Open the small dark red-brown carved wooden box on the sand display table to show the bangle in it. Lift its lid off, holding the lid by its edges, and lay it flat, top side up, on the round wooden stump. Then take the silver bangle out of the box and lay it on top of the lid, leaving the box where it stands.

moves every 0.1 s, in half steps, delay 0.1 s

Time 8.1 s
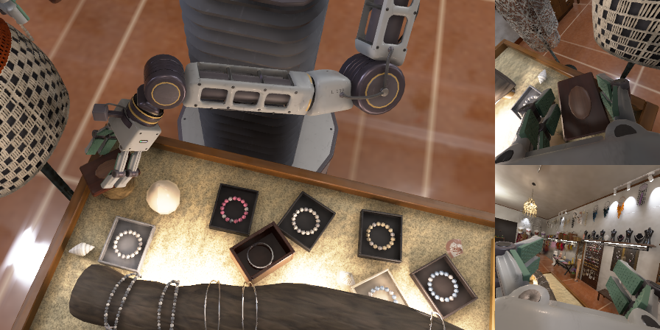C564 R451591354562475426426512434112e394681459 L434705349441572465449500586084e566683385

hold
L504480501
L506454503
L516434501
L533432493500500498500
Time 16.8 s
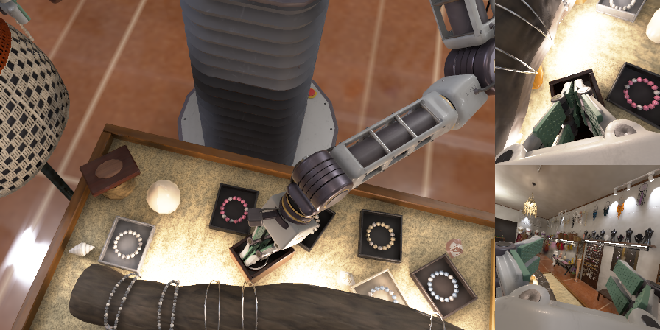C564 R452591354562475426426512434112e394681459 L509714307455584471447500585003e616670385

L517498511
L513498510
L504500503
L491500494
L487502494
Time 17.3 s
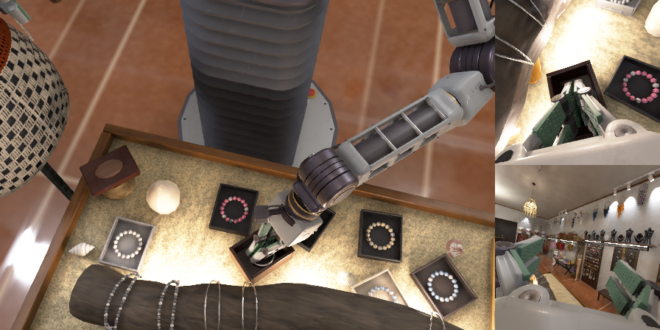C564 R452591354562475426426512434112e394681459 L511715308455584471446500584003e617670385

L492506497
L496504499
hold
hold
L502496502
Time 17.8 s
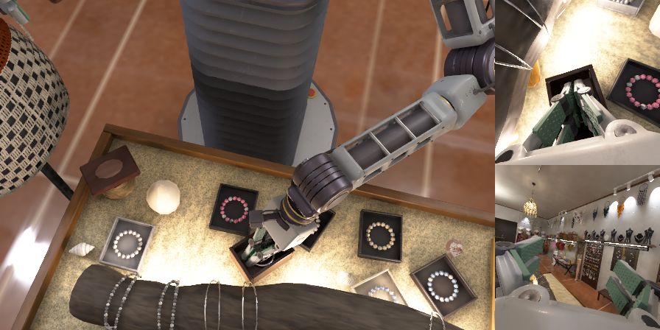C564 R452591354562475426426512434112e394681459 L510716307455585471447500584003e615670385

hold
L504498503
L505498505500500500521
hold
hold
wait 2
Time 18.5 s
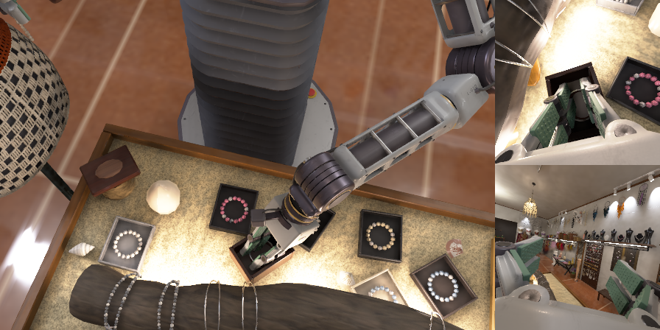C564 R452591354562475426426512434112e394681459 L510716307455585471446500584022e616670385

hold
L502470502
L502444502500500500505
L502428500
L500432502
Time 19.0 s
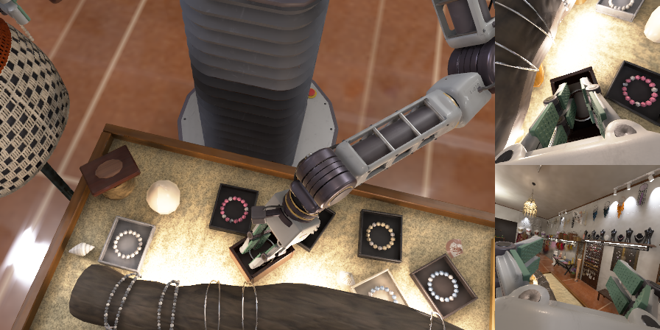C564 R452591354562475426426512434112e394681459 L510709307455585471447500585022e617668384

L500438500
L500448500
L502468500
L500486502
hold
